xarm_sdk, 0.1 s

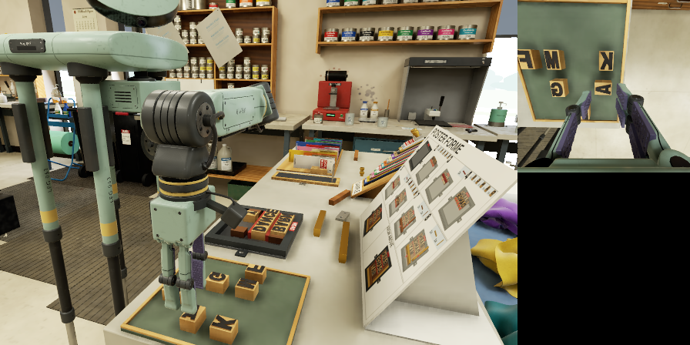R 572 -470 67, 0 0 -100, 1 -100 0, 41. Base. Camera 787 -818 365, -29 91 -29, 95 31 2
arm.set_servo_cartesian([572.1, -470.2, 67.2, -179.9, -0.1, 0.6])
arm.set_gripper_position(293)
base.move(0.0, 0.0, 0.0)

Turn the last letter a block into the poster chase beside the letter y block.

arm.set_servo_cartesian([572.6, -469.4, 62.2, -179.9, -0.2, 0.6])
